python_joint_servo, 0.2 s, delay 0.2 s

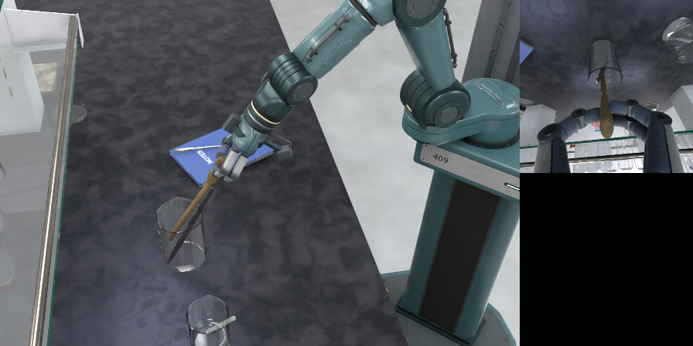R joints 32 7 13 119 -19 13 -60, 489 -342 1075, 41 -42 -81, 77 64 5, 7, tips 0 -12 108, 10 9 109, -10 9 109. Torso joints 749. Camera 1135 212 1818, -61 -44 -66, -58 82 0
arm.servo_j([0.552, 0.124, 0.232, 2.079, -0.338, 0.222, -1.046])
arm.gripper.move(0.007)
arm.move_thumb(0.000, -0.012, 0.108)
arm.move_index(0.010, 0.009, 0.109)
arm.move_middle(-0.010, 0.009, 0.109)
torso.move(0.749)

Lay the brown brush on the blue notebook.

arm.servo_j([0.683, -0.031, 0.017, 1.996, -0.174, 0.518, -1.206])
arm.gripper.move(0.000)
arm.move_thumb(0.000, -0.007, 0.105)
arm.move_index(0.010, 0.004, 0.107)
arm.move_middle(-0.010, 0.004, 0.106)
